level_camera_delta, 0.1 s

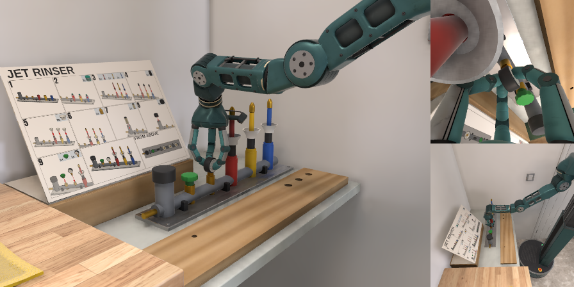R -18 311 1013, -5 99 -15, -15 -15 -98, 9, tips 0 -6 147, 21 12 152, -6 4 147. Base. Camera 382, 0 25 97, 100 0 0

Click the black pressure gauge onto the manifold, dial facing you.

R502516498500500499520t500521484i455474463m529483472
